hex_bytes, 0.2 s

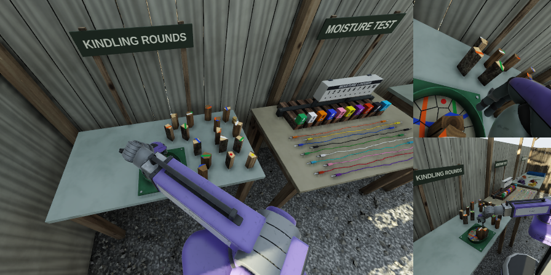R -245 706 462, 2 100 -2, 32 1 95, 51, tips 15 15 122, 24 80 123, 6 81 123, -9 32 79, -18 32 71. Base. Head -12 50. Camera 874, 0 77 64, 100 0 0

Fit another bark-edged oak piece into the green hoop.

6DB9AD80E80E8019C272D800800800800800800800800800800800800800800800800800800800800
